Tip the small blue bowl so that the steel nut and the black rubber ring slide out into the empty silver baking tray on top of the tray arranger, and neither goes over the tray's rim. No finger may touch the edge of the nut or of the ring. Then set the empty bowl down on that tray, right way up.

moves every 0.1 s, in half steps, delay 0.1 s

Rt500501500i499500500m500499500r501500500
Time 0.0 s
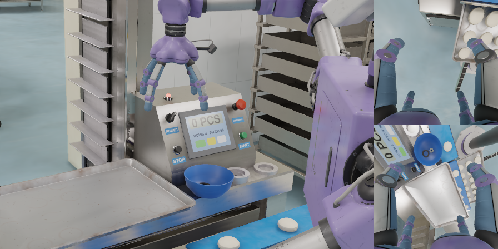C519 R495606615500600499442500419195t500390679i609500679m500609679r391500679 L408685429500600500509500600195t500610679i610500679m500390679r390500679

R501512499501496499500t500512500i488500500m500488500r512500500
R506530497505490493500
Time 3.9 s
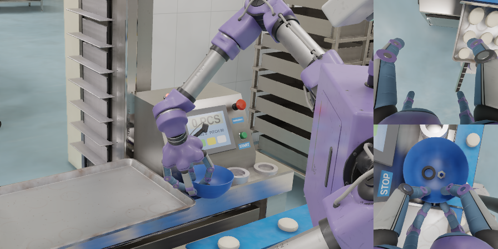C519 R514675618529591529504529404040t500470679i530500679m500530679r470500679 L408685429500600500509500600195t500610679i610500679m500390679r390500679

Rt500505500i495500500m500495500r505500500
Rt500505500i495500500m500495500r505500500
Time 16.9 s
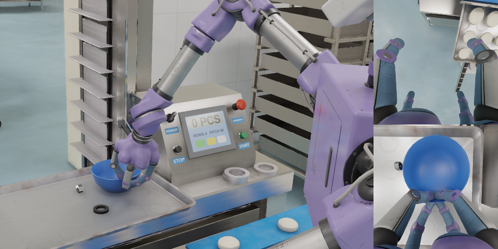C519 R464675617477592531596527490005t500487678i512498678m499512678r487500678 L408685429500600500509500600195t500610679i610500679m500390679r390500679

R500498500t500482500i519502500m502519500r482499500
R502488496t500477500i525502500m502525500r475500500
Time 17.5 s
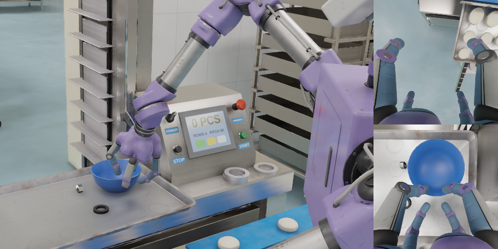C519 R466668615476592531595528490052t500464679i535500679m500535679r464500679 L408685429500600500509500600195t500610679i610500679m500390679r390500679

R521428475
R512458486
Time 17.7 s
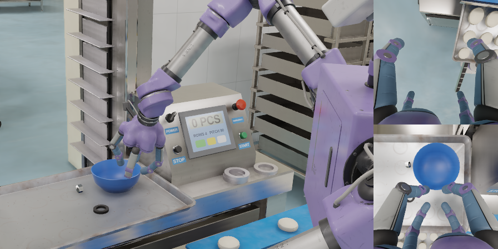C519 R468657611476592531595528490050t500465679i535500679m500535679r465500679 L408685429500600500509500600195t500610679i610500679m500390679r390500679

R504486496
hold
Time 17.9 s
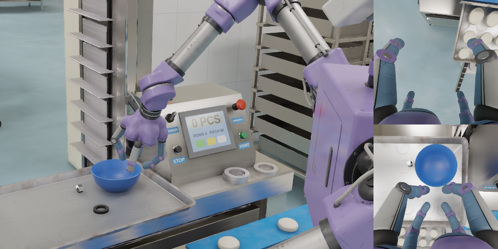C519 R470654610476592531595528490050t500465679i535500679m500535679r465500679 L408685429500600500509500600195t500610679i610500679m500390679r390500679

hold
hold
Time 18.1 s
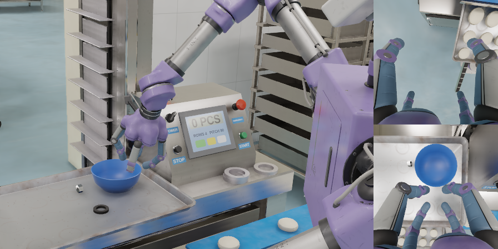C519 R470654610477592531596528490050t500465679i535500679m500535679r465500679 L408685429500600500509500600195t500610679i610500679m500390679r390500679

hold
hold
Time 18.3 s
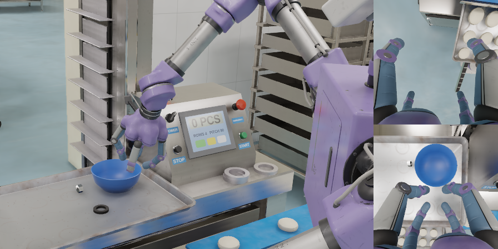C519 R470654610477592531596528490050t500465679i535500679m500535679r465500679 L408685429500600500509500600195t500610679i610500679m500390679r390500679

hold
hold
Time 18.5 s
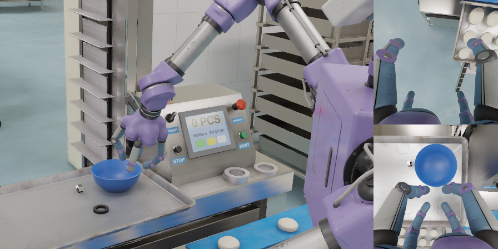C519 R470654610477592531596528490050t500465679i535500679m500535679r465500679 L408685429500600500509500600195t500610679i610500679m500390679r390500679

hold
hold
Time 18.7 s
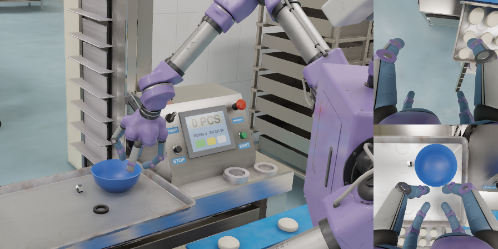C519 R470654610477592531596528490050t500465679i535500679m500535679r465500679 L408685429500600500509500600195t500610679i610500679m500390679r390500679

done
